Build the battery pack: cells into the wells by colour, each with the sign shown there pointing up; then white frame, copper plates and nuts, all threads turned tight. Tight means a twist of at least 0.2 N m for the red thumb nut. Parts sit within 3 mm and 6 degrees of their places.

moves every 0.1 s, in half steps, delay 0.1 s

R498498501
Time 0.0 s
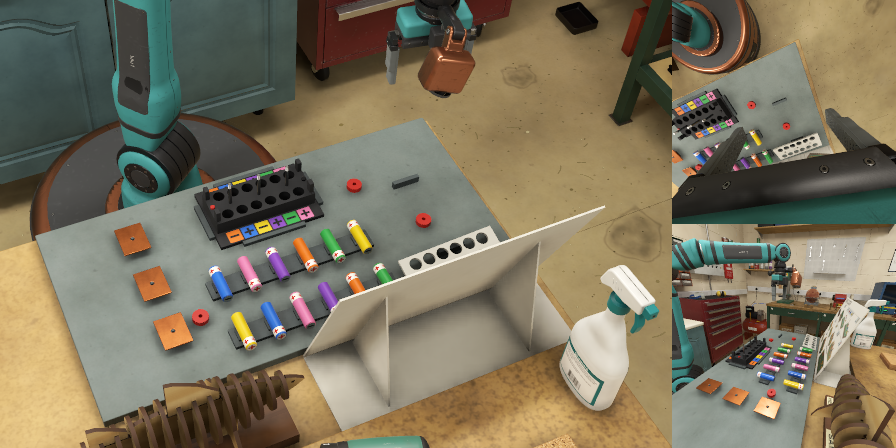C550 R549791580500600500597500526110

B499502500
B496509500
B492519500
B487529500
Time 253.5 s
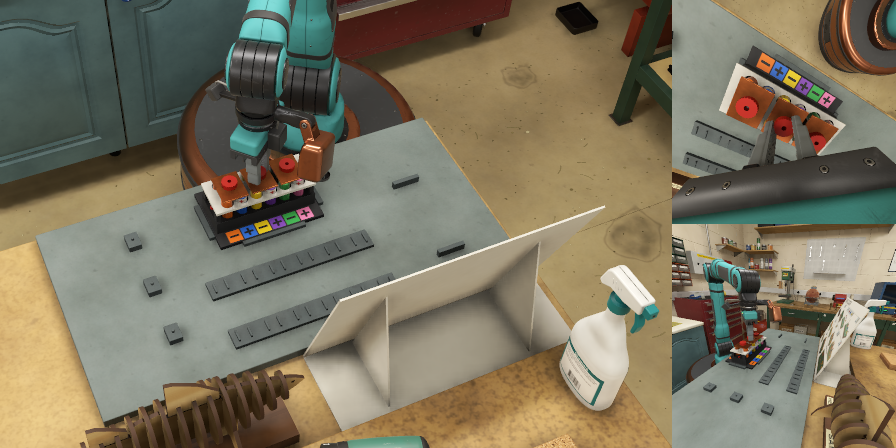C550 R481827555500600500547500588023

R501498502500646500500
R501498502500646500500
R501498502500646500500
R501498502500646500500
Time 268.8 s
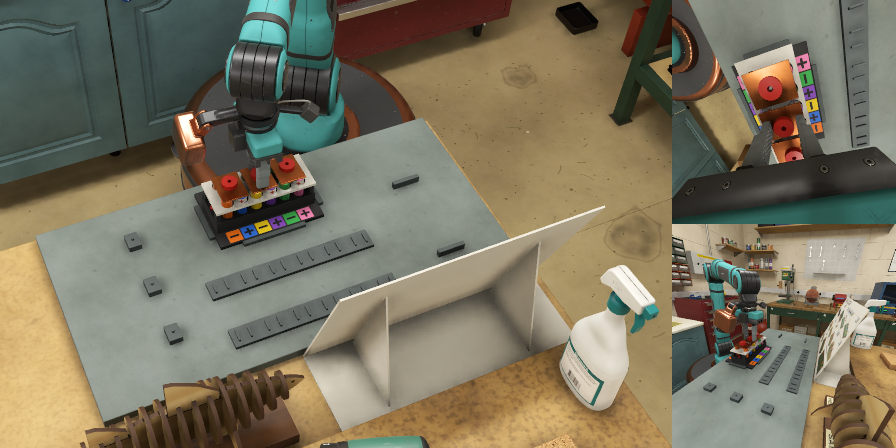C550 R481828555500600500545500411033

R501496502500354500500
R501496502500354500500
R500498502500354500500
R500498502498354500500
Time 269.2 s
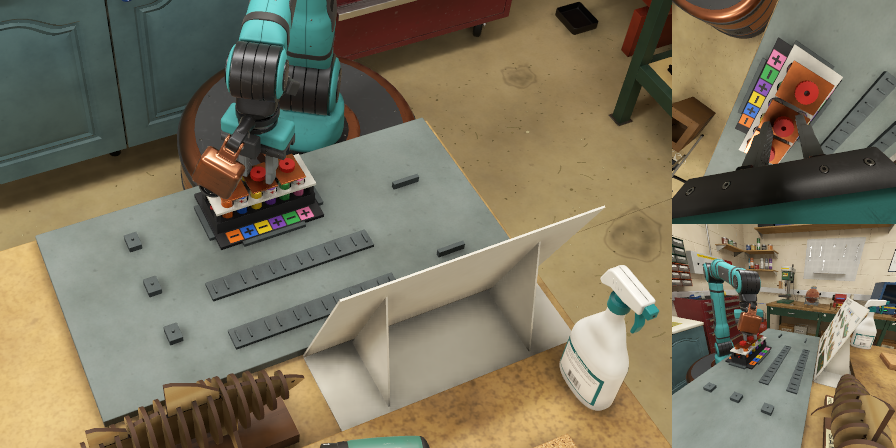C550 R481828555500600500596500472033

R500498502498354500500
R501498502498354500500
R501498502500354500500
R501498502500354500500
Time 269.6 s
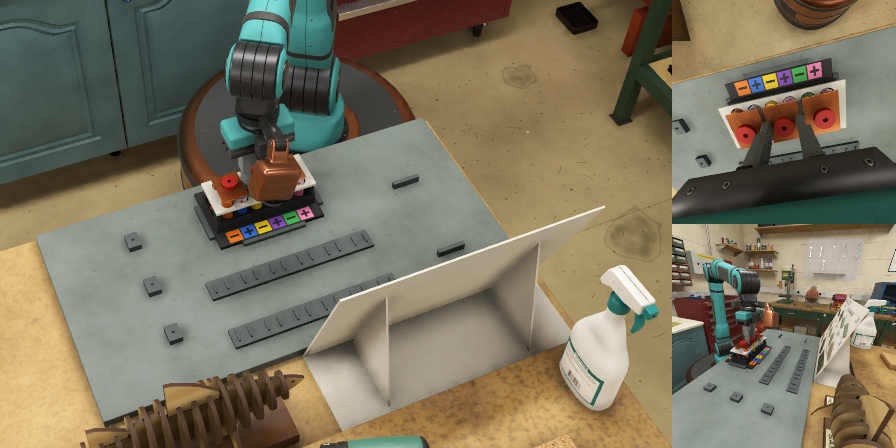C550 R481828555500600500591500542033

R501498502500354500500
R501496502500354500500
R501496502500354500500
R500496502500354500500
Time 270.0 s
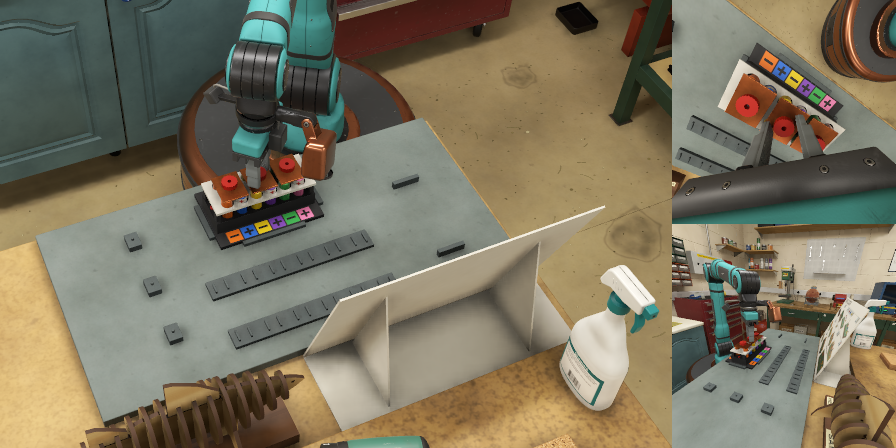C550 R481828555500600500522500598033

R500498502500354500467
R500498502500410500500
R501498502500498500500
R501498502500582500500
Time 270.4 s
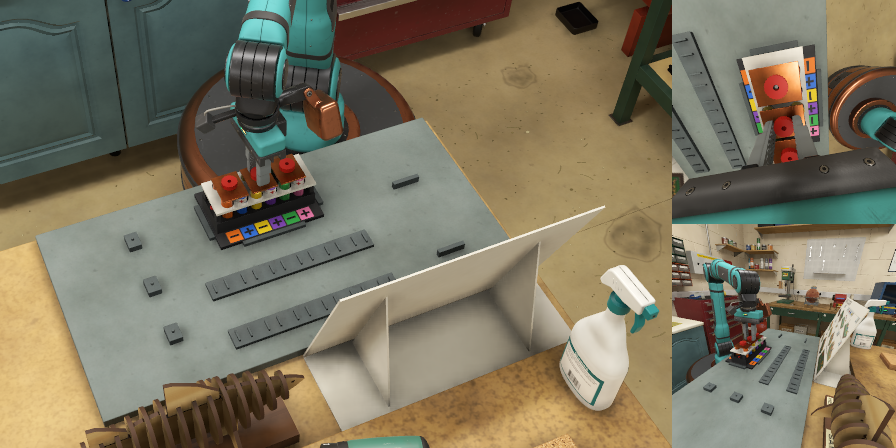C550 R481828555500600500447501585025

R501498502500628500500
R501498502500644500500
R501498502500646500500
R501498502500646500500
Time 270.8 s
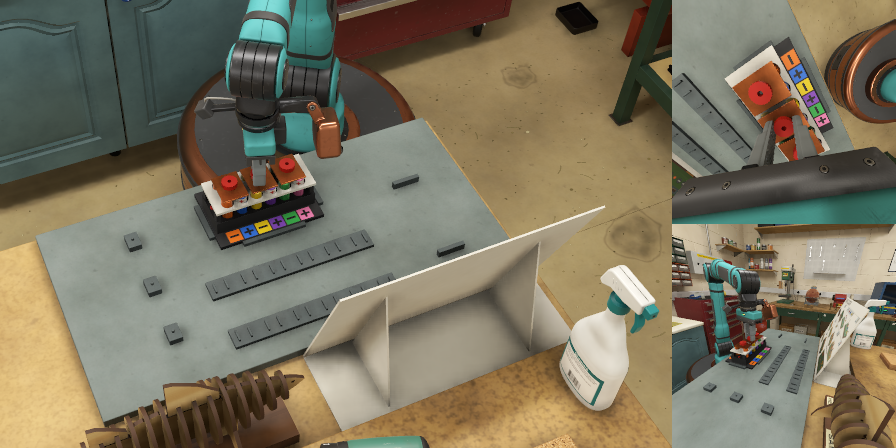C550 R481828555500600500498500600025

R501498502500646500500
R501498502500646500500
R501498502500646500500
R501498502500646498500
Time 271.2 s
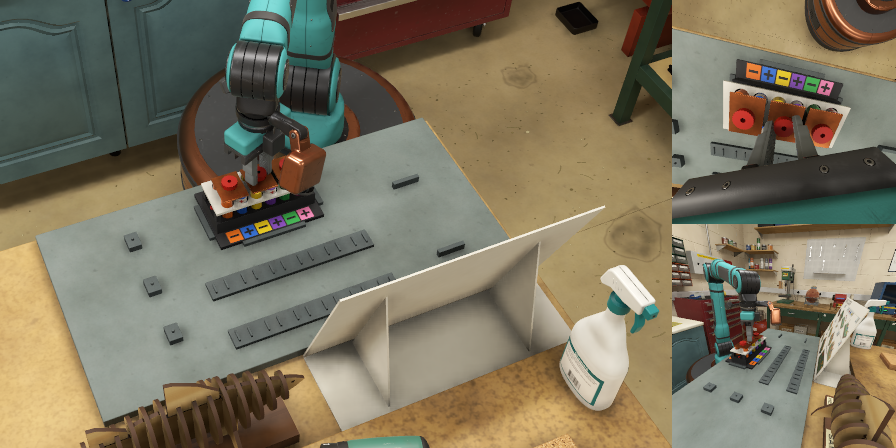C550 R481828555500600500572501570025

R501498502500646498500
R501498502500646498500
R501498502500646500500
R501498502500646500500
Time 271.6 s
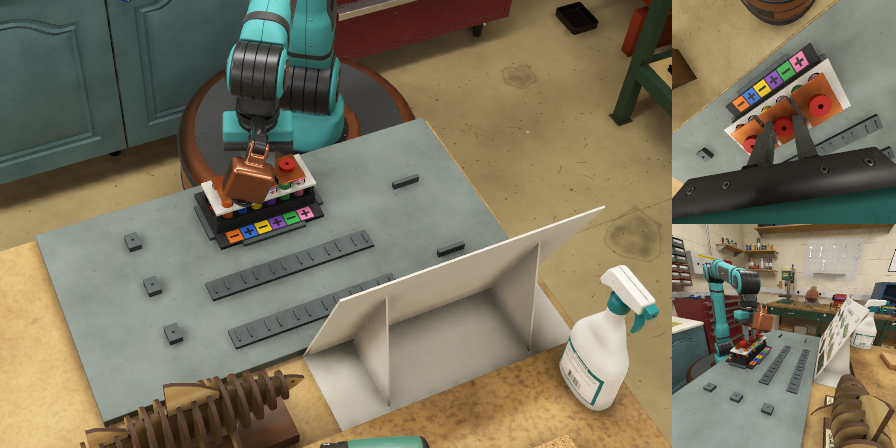C550 R481828555500600500600500496025

R501498502500646500500
R501498502498646500500
R501498502498646500500
R501498502498646500500
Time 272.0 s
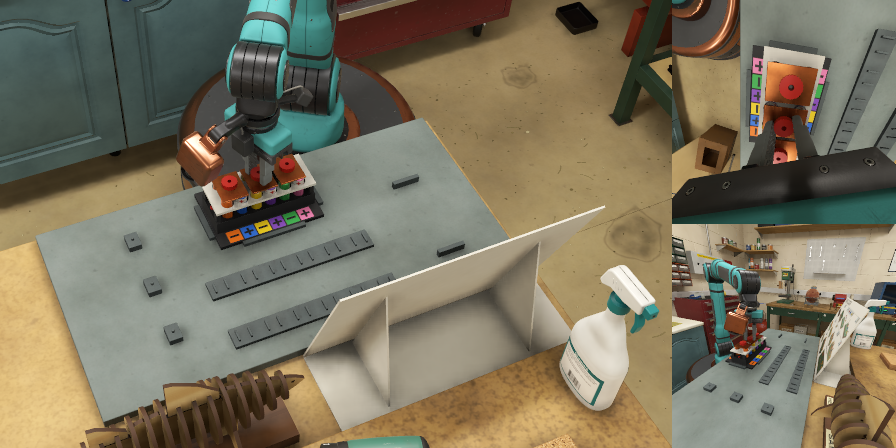C550 R481828555500600500565500424025

R501498502498646500500
R501498502498646500500
R501498502500646500500
R501498502500648500500
